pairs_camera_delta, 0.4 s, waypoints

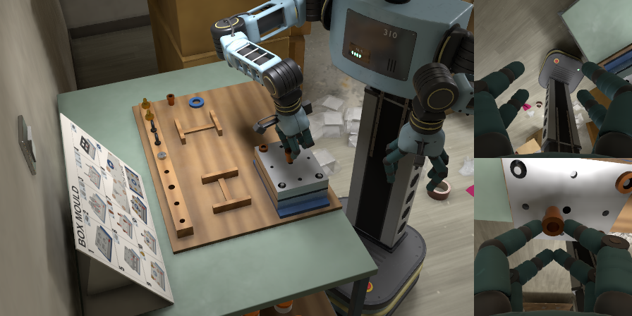R 145 -27 1308, 22 65 73, -40 -62 68, 19, tips 19 -17 131, 19 18 131, -19 7 127, -19 -6 127. L 359 35 1104, 4 73 69, -94 -20 27, 61, tips 19 39 131, 19 -39 131, -19 -38 131, -19 38 131. Base. Camera 1037, -4 -73 -68

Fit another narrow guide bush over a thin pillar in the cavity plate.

R: position x=+71 y=+19 z=-14 rotation rx=-0.5 ry=-6.5 rz=-6.2 grip=-15 thumb thumb_x=+0 thumb_y=+9 thumb_z=-4 index index_x=+0 index_y=-16 index_z=-6 middle middle_x=+0 middle_y=-2 middle_z=-2 ring ring_x=+0 ring_y=+3 ring_z=-2 | L: position x=+0 y=+0 z=+0 grip=+1 ring ring_x=+0 ring_y=+0 ring_z=+0 | base forward=+0 left=+0 turn_left=+0.0
